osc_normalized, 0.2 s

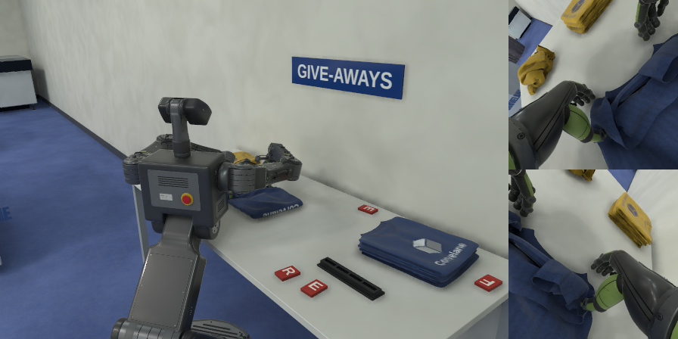R 637 -130 23, -6 -8 -99, 60 79 -10, 64, tips 14 7 125, 22 86 125, 4 86 125, -12 86 122, -27 89 109. L 477 7 23, -9 -8 -99, -81 -57 12, 68, tips 15 -5 125, 21 -88 125, 4 -88 125, -13 -89 122, -27 -88 110. Base. Camera -1291 -697 828, 90 29 -34, 29 -96 -3

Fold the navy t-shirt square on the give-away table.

[-0.001, -0.001, -0.021, -0.007, 0.010, -0.001, -0.34, 0.000, 0.000, 0.000, 0.000, 0.000, 0.000, 0.000, 0.000, 0.000, 0.000, 0.000, 0.000, 0.000, 0.000, 0.000, 0.001, 0.000, -0.020, -0.004, 0.003, -0.001, -0.42, 0.000, 0.000, 0.000, 0.000, 0.000, 0.000, 0.000, 0.000, 0.000, 0.000, 0.000, 0.000, 0.000, 0.000, 0.000, 0.000, 0.000, 0.000]
